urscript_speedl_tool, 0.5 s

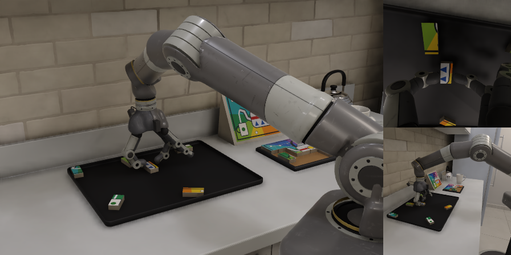R -129 539 1227, 3 100 2, 83 -3 55, 28, tips 0 -27 158, 30 121 160, 0 24 160, -30 121 160. Base. Camera 562, 0 33 94, 100 1 0

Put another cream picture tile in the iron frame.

speedl(in_tool([0.000, -0.001, 0.010, 0.00, 0.00, 0.00]), a=5)
rq_move(216)
set_thumb([0.000, 0.000, -0.001])
set_index([0.000, -0.005, 0.005])
set_middle([0.000, -0.004, -0.002])
set_ring([0.000, -0.005, 0.006])
set_base([0.000, 0.000, 0.000])
